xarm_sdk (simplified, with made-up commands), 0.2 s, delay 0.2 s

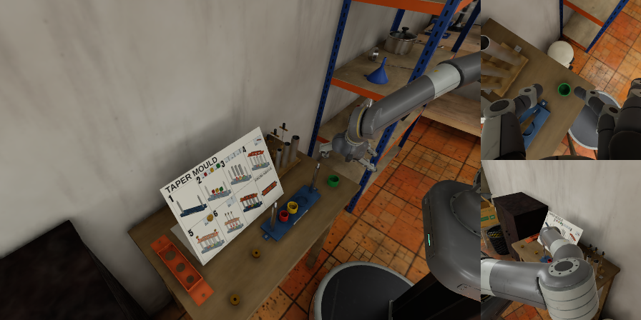R 401 -245 154, 11 -44 -89, -98 -18 -3, 59, tips 0 -47 176, 30 124 158, 0 36 178, -30 124 158. Base. Camera 449 552 822, 30 -65 -69, -91 -41 -1
arm.set_servo_cartesian([401.3, -244.7, 154.2, -177.8, -27.0, -80.7])
arm.set_gripper_position(330)
arm.move_thumb(0.0, -46.7, 175.9)
arm.move_index(30.3, 124.0, 157.7)
arm.move_middle(0.0, 35.6, 177.8)
arm.move_ring(-30.3, 124.0, 157.6)
base.move(0.0, 0.0, 0.0)

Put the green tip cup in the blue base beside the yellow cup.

arm.set_servo_cartesian([389.1, -241.7, 89.5, -184.0, -35.1, -68.8])
arm.set_gripper_position(304)
arm.move_thumb(0.0, -41.5, 175.9)
arm.move_index(30.3, 123.7, 158.0)
arm.move_middle(0.0, 33.7, 176.9)
arm.move_ring(-30.3, 123.4, 158.0)
